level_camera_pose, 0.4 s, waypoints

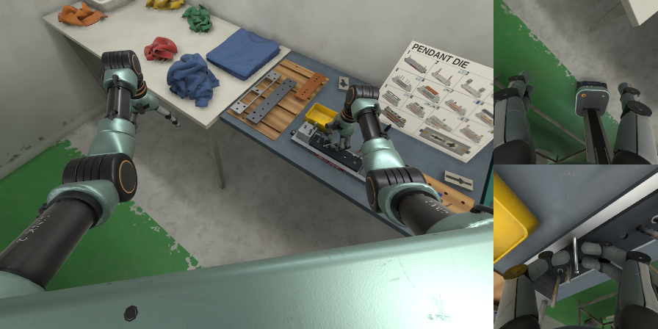R 334 695 497, -4 100 -1, 34 0 -94, 16, tips 0 -17 129, 12 16 131, -12 16 131. L -318 590 496, 0 100 0, 99 0 14, 126, tips 0 75 145, 12 -74 147, -12 -74 147. Base. Camera 736, 0 87 50, 100 0 0
R583674374496600499534500406016t500500500i500500500m500500500 L420647374500600500599500514126t500500500i500500500m500500500 B500500500

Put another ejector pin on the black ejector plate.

R584676374496600498534500406015t500501500
